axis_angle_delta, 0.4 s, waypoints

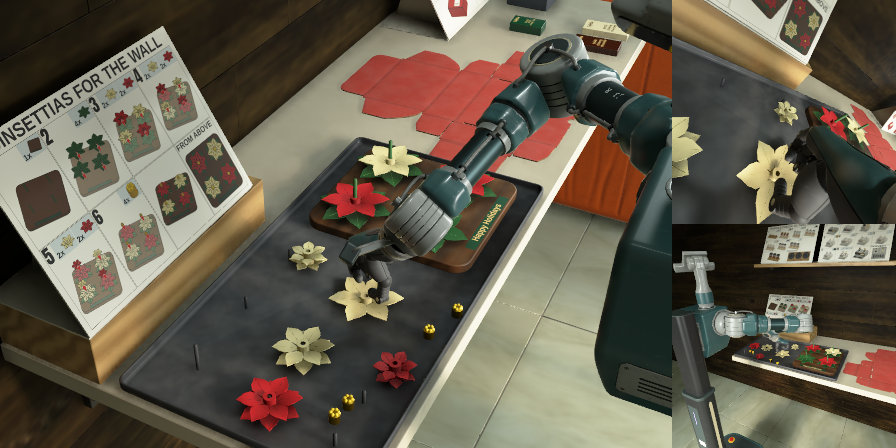R 499 -162 27, 0 -1 -100, 86 -51 1, 14, tips 17 26 107, 17 68 107, 6 43 74, -10 40 66, -21 39 59. Base. Camera 32 806 955, 38 -71 -60, -88 -47 -1

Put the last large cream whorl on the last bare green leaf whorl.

position: 0.0 -0.1 -2.0; rotation: 0.13 0.09 -0.99 1.2; gripper: 1.4; thumb: -0.1 0.0 0.0; index: 0.0 0.0 0.0; middle: 0.0 0.0 0.0; ring: 0.0 0.0 0.0; little: 0.1 -0.1 -0.1
base: 0.0 0.0 0.0
